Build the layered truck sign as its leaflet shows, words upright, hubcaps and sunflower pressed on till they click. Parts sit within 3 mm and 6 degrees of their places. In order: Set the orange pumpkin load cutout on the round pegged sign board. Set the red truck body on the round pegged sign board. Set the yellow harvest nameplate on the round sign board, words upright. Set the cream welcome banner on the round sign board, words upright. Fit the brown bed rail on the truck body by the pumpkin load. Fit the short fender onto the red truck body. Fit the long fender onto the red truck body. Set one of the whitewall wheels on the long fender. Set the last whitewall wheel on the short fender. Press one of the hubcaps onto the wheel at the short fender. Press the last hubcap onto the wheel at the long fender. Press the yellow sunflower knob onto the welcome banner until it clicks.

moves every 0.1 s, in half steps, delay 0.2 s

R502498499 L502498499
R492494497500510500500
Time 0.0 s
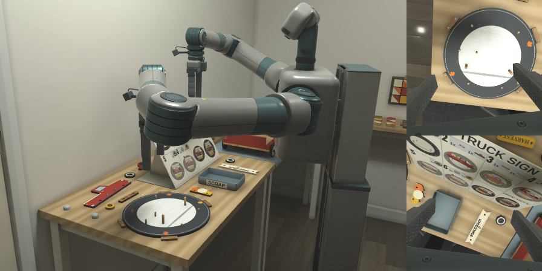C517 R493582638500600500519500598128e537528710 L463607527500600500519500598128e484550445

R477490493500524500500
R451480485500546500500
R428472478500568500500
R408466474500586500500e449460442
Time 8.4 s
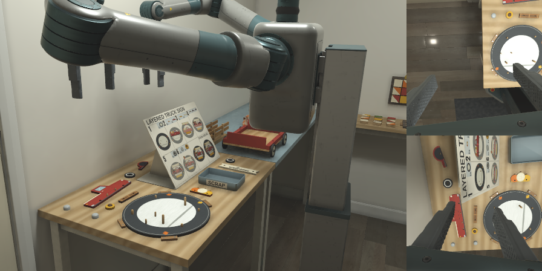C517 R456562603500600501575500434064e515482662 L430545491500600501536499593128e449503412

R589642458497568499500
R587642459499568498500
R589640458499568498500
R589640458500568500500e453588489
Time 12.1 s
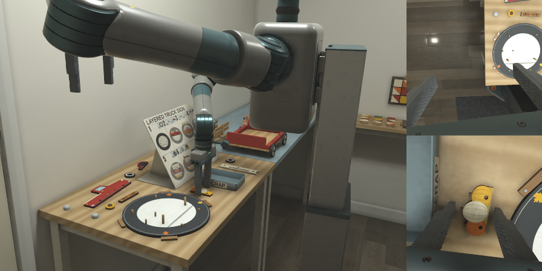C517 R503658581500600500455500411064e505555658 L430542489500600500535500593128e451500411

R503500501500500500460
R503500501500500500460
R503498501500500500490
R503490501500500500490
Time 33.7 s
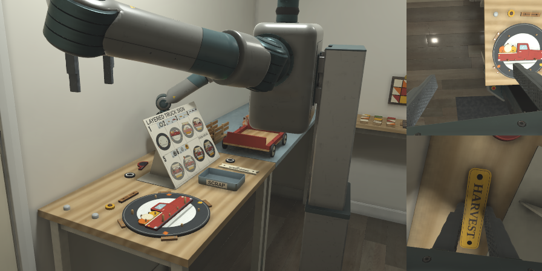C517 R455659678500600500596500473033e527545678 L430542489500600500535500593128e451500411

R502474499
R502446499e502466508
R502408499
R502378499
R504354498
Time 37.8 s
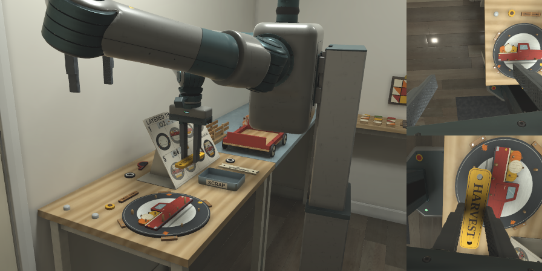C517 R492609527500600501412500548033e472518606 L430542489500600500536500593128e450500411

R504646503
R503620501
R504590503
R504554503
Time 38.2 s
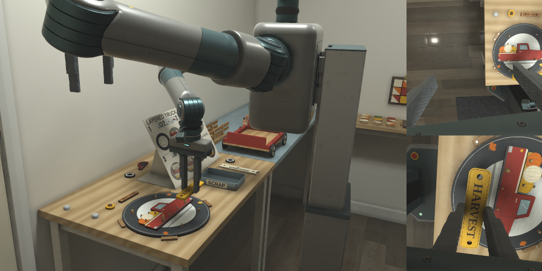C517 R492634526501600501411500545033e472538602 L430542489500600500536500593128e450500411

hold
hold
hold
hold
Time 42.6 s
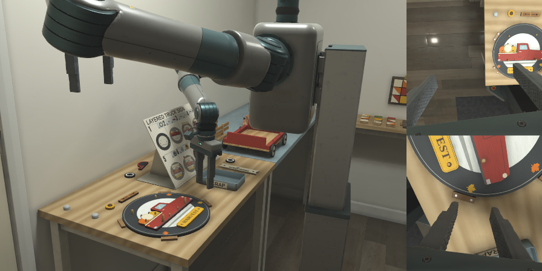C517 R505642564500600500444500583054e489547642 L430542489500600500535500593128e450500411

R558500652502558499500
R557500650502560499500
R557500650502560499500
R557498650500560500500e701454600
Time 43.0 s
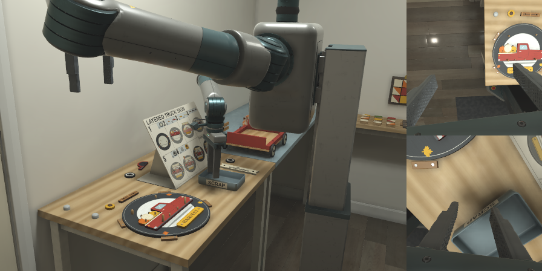C517 R512643586500600499470501595054e512545668 L430542489500600500535500593128e451500411

R557498650500558500500
R557498650500558500500
R554502645500556500500e720472540
R552506639502554499500e708488520
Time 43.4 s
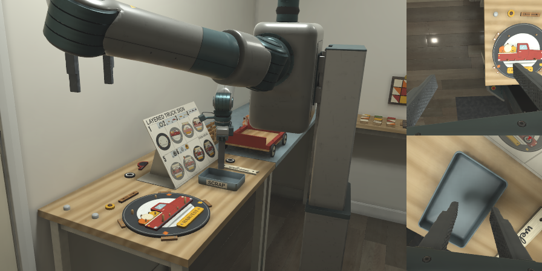C517 R522643613500600499507501600054e545538686 L430542489500600500536500593128e451500411

R548514621502548499500
R539522601502538499500
R526522570503526501500
hold
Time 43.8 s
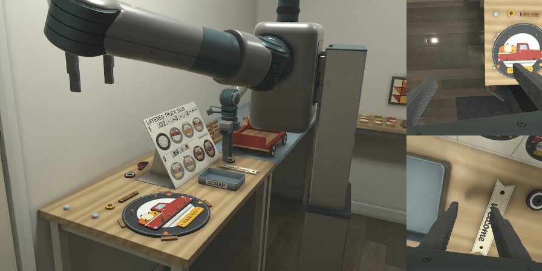C517 R530644636500600499537501593054e579535692 L430542489500600500535500593128e450500411

hold
hold
hold
hold
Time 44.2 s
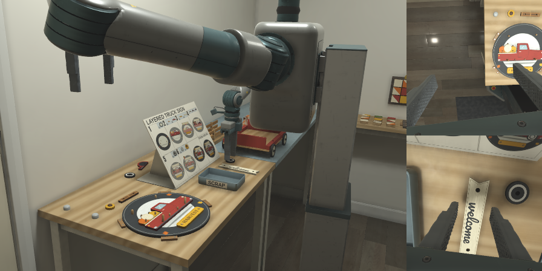C517 R533647645500600500547500588054e588534692 L430542489500600500535500593128e450500411

hold
hold
R501500497
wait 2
R501498497
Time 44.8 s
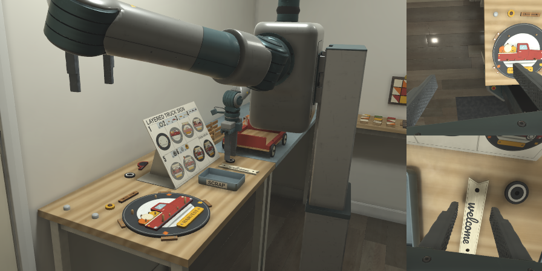C517 R533647645500600500547500588054e588534692 L430542489500600500536500593128e450500411

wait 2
R502518499
R503538501
R505552502
R503554501500500500500e479530499
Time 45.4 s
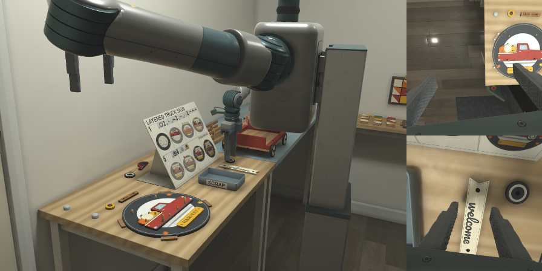C517 R533647644500600500547500588054e587534692 L430542489500600500536500593128e450500411

R503546501e483530497
R502534499
R504520498
hold
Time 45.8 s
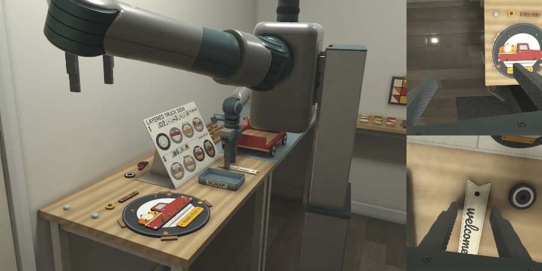C517 R533656645500600500547500588054e584538691 L430542489500600500535500593128e450500411

hold
hold
hold
R502498499500500500460
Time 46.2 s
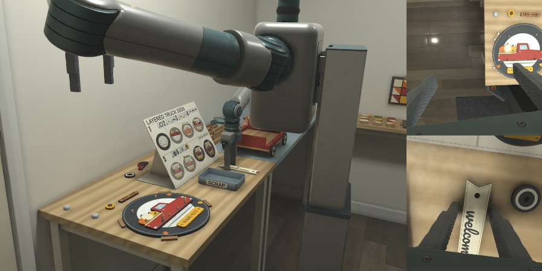C517 R534659645500600500547500588054e583540691 L430542489500600500536500593128e450500411

R502498499500500500460
R502498499500500500463
hold
R499490498
R499474498
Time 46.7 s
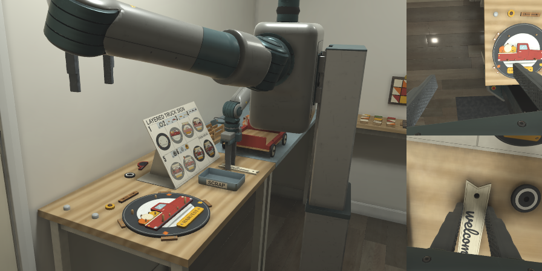C517 R534659645500600500547500588037e583540691 L430542489500600500535500593128e450500411

R500452500
R502430499
R497424488500496500500
R484434470500490500500
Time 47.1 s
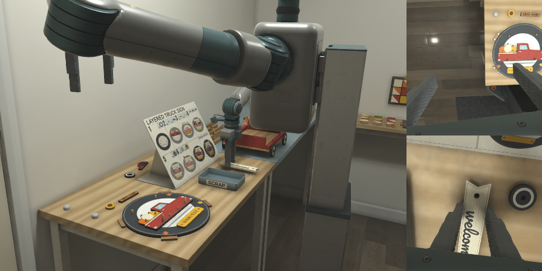C517 R533654645500600500547500588037e585539691 L430542489500600500536500593128e450500411

R467452443500478500500
R447470415499468498500e388520502
R429482392499458498500e345532495
R418490377500452500500e313536482
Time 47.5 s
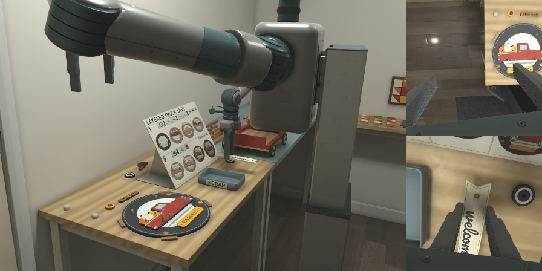C517 R530644639500600500541500591037e586536692 L430542489500600500535500593128e450500411

R412494369500448500500
R411496367498448501500
R409496368498446501500
R408498371498446501500e310522419
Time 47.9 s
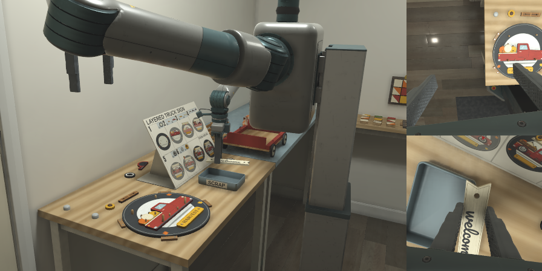C517 R517643620501600500515500599037e558541689 L430542489500600500535500593128e450500411

R405498372498446501500e321516410
R402498371498448501500e332510400
R401498374498448501500e344506390
R399496375499448503500
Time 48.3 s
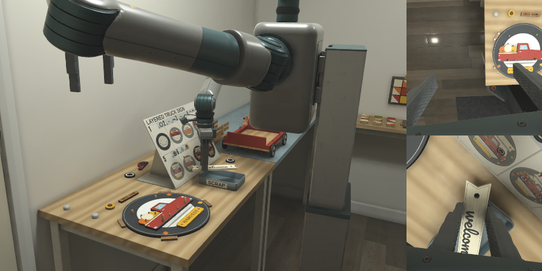C517 R502643599501600500485500599037e527546677 L430542489500600500536500593128e450500411

R398496378499446503500
R397496378499446503500
R396498381498448501500
R394498382498448501500
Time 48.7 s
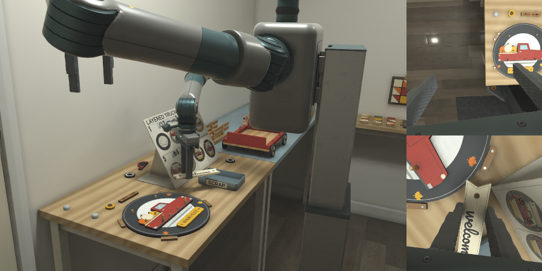C517 R485643579501600500456500590037e503547659 L430542489500600500536500593128e450500411

R393498385498448501500
R391496385499446503500
R391498390499448503500
R396504396499452503500
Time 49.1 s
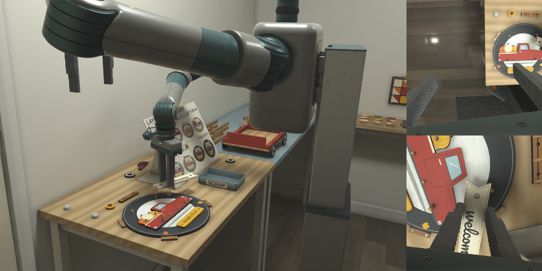C517 R467643559501600500432501573037e487545639 L430542489500600500535500593128e451500411

R408512413499458503500
R428520430499466503500
R450520455499476503500
R474514477
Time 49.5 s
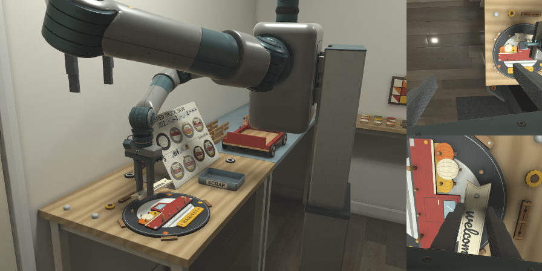C517 R451644543501600500415501552037e478545619 L430542489500600500535500593128e450500411

hold
R499500498
hold
hold
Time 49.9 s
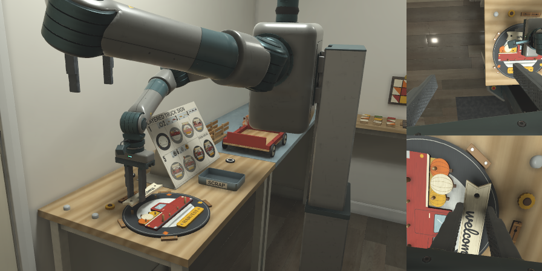C517 R446647538500600500411501546037e476547612 L430542489500600500536500593128e450500411

hold
hold
R504498503
hold
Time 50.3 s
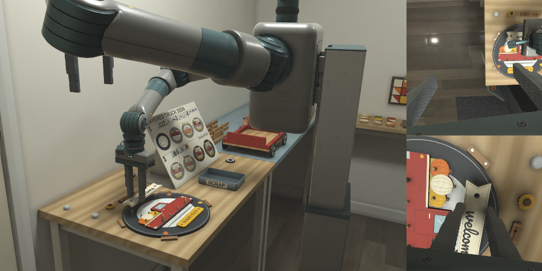C517 R446647538500600500411500546037e476547611 L430542489500600500536500593128e450500411

hold
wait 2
R504506503
R505514502503500501500
R505520502
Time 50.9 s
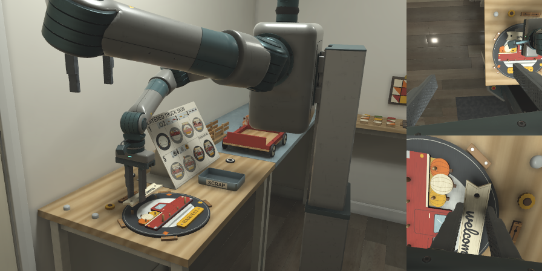C517 R446647538500600499411500546037e476547612 L430542489500600500536500593128e450500411

R505522502
R505522502
R504522503
R503522501
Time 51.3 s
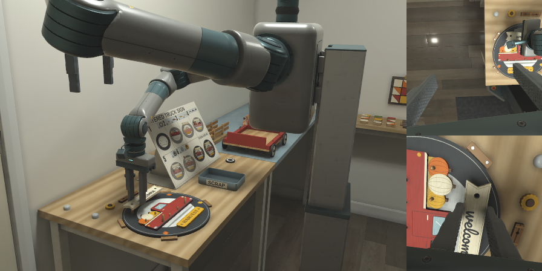C517 R446650538500600501411500546037e476549611 L430542489500600500536500593128e450500411

R503522501
R503522501
R502524504
hold
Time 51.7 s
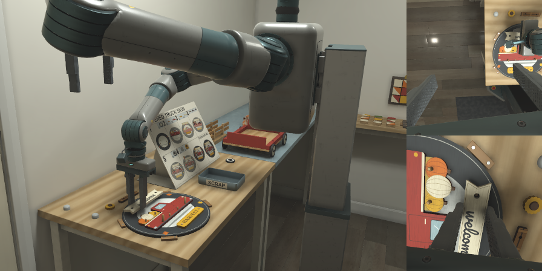C517 R446654538500600500411500546037e477551610 L430542489500600500535500593128e450500411

R504508503500500500500
hold
hold
hold
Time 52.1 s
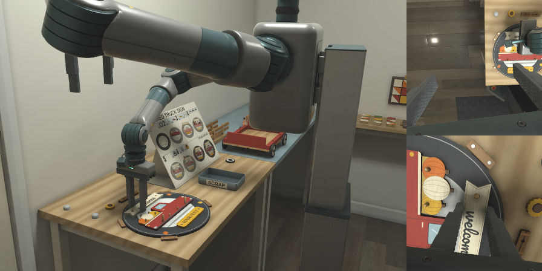C517 R446656538500600501411500546037e477553609 L430542489500600500535500593128e450500411

R504500503500500500531
hold
R503498501
hold
R502486499
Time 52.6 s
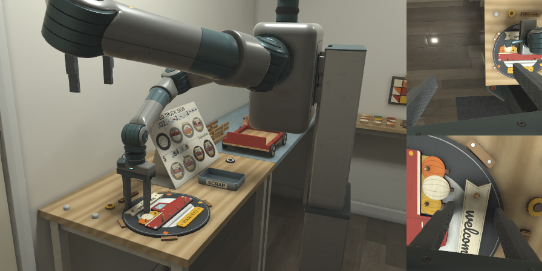C517 R447657539500600501411500546067e477553609 L430542489500600500536500593128e450500411

R502450499
R500422504498506501500
R495422513500522500500
R491440528500544500500
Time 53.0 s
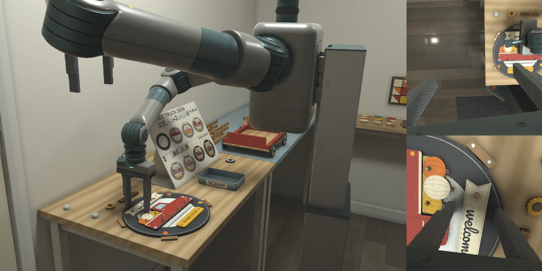C517 R447655538500600501411500546068e477552610 L430542489500600500536500593128e450500411

R485462543500570500500
R476476558500592500500
R472488568500610500500
R470494572500620500500
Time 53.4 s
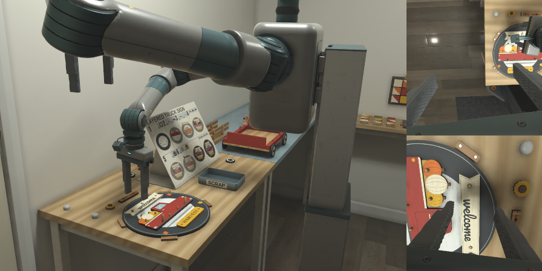C517 R445644542500600500422500563068e476546615 L430542489500600500536500593128e450500411

R469496574500624500500
R470498574500624500500
R471502571500618500500
R473510566501608502500
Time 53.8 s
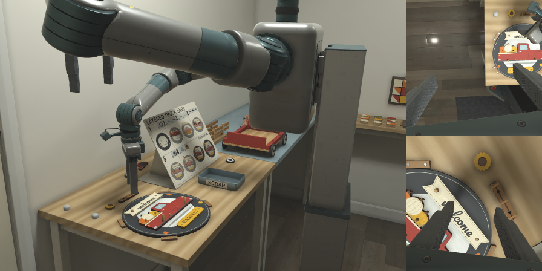C517 R440643551500600500467500594068e479547622 L430542489500600500536500593128e450500411

R479520554501588502500
R485524538501564502500
R493518523500538500500
hold
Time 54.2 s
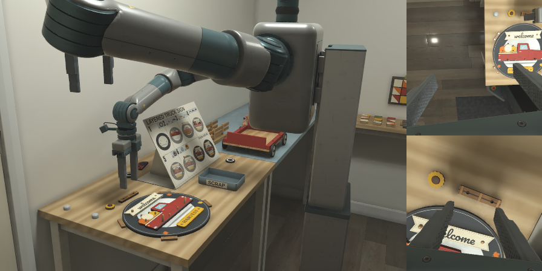C517 R435644563500600500536500593068e482549628 L430542489500600500536500593128e451500411

hold
hold
hold
R503506501501500502540
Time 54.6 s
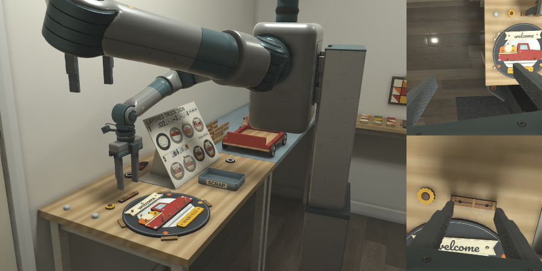C517 R433646566501600500552499586068e483551629 L430542489500600500535500593128e451500411

R502514499499500503540
R502528499499500503540
R502538499
R503544501500500500500
R503546501
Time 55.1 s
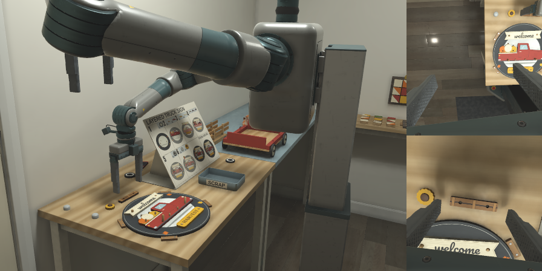C517 R433649566500600500552500586109e484552629 L430542489500600500536500593128e451500411

R503540501
R503532501
hold
R502508499
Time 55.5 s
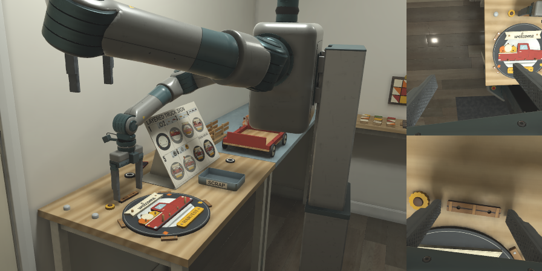C517 R433656566500600500552500586109e484557627 L430542489500600500536500593128e451500411

hold
hold
R503498501
hold
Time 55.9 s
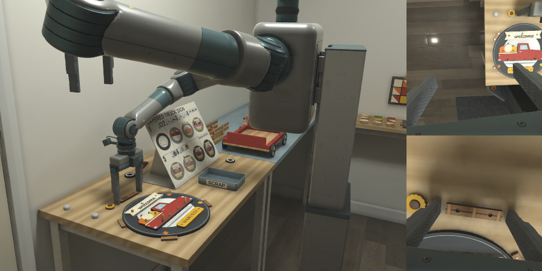C517 R433659566500600500552500586109e484559626 L430542489500600500536500593128e451500411

R503498501500500500460
R503498501500500500460
R503498501500500500460
R503498501500500500490
R503490501500500500490
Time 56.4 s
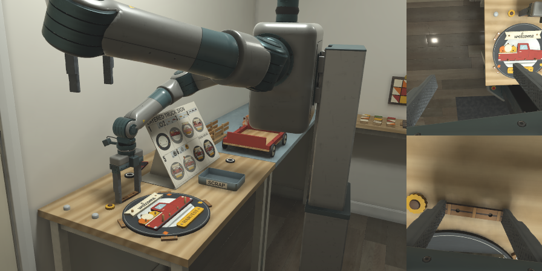C517 R433659566500600500552500586093e484559626 L430542489500600500536500593128e451500411

R503472501500500500490
R503450501
R503428501
R510424489
R521434470
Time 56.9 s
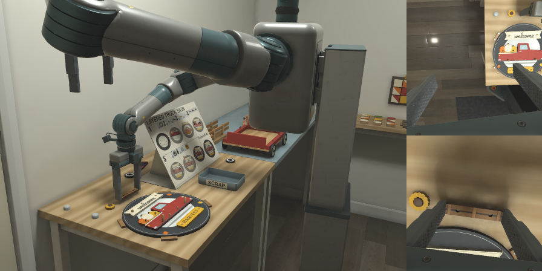C517 R433654566500600500552500586093e484557627 L430542489500600500536500593128e451500411

R541452441500498500500
R559468408500496500500
R573482382500494500500
R583490366500492500500
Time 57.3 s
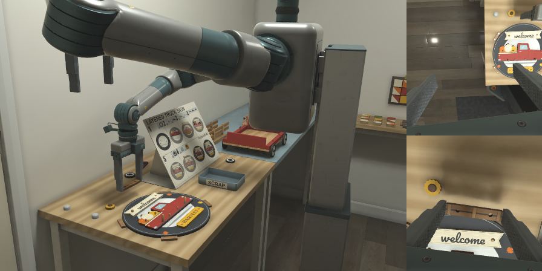C517 R437644560500600500551500586093e483551628 L430542489500600500536500593128e451500411

R588498362500492500500
R585504365500492500500
R575512381
R561520405497496499500
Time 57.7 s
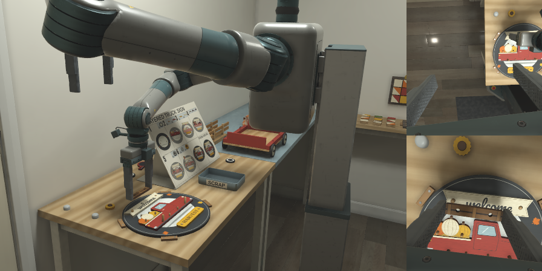C517 R450643539499600501548500588093e479552617 L430542489500600500535500593128e451500411

R543522436
R526516466
R511506486500498500500
hold
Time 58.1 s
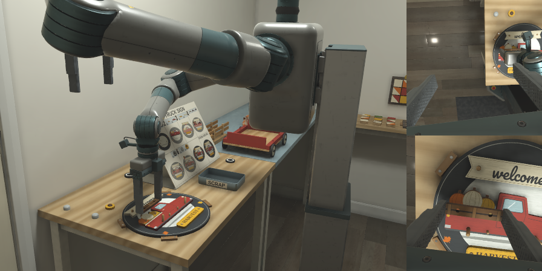C517 R459646524500600500546500589093e477556605 L430542489500600500536500593128e450500411

hold
hold
R503514501
R504528503
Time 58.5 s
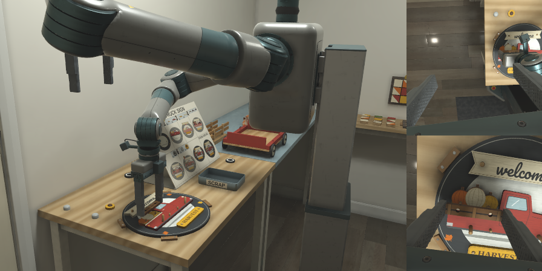C517 R460647523500600500545500589093e477557603 L430542489500600500536500593128e450500411

R504534503
R503530501
R503524501
R503522501
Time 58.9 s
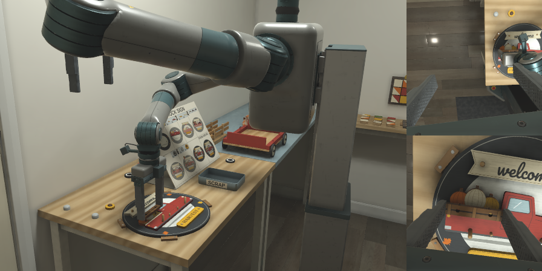C517 R460651523500600500545500589093e478559603 L430542489500600500535500593128e450500411

hold
hold
hold
hold
